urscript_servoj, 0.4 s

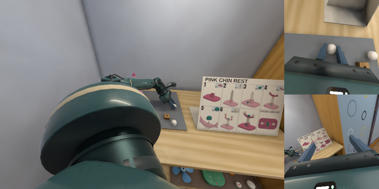R joints 16 40 18 144 -117 65 11, 428 -226 381, 86 51 -7, 51 -86 -3, 110. L joints 8 73 -19 74 -64 52 -67, 470 509 29, 52 -41 -75, -61 -79 1, 30. Torso joints 342. Base. Head 68 36. Camera 62 81 525, 30 75 -59, 93 -37 0
servoj([0.2764, 0.6964, 0.3211, 2.5098, -2.0460, 1.1385, 0.1950]) # right
rq_move(0) # right
servoj([0.1320, 1.2817, -0.3354, 1.2915, -1.1091, 0.9044, -1.1608]) # left
rq_move(186) # left
set_torso([0.342])
set_base([0.000, 0.000, 0.0000])
set_head([1.1927, 0.6329])

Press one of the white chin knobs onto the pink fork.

servoj([0.0411, 1.3448, -0.1841, 1.3809, -0.9544, 0.7773, -1.2078]) # left
rq_move(255) # left
set_base([0.000, 0.000, 0.0002])
